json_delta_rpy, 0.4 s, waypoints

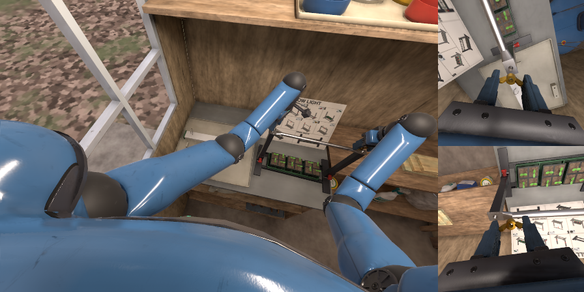R 592 -458 363, 28 -7 -96, -7 99 -10, 41. L 615 -97 358, 0 0 -100, -86 51 0, 41. Base. Camera 95 19 952, 49 14 -86, 27 -96 0

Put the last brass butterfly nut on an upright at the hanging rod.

{"right": {"position": {"x": 21.9, "y": -40.6, "z": 0.1}, "rotation": {"roll": 3.4, "pitch": 12.6, "yaw": 0.4}, "grip": 0.33}, "left": {"position": {"x": -0.3, "y": -1.1, "z": -0.4}, "rotation": {"roll": 0.0, "pitch": 0.0, "yaw": 7.0}, "grip": 0.33}}
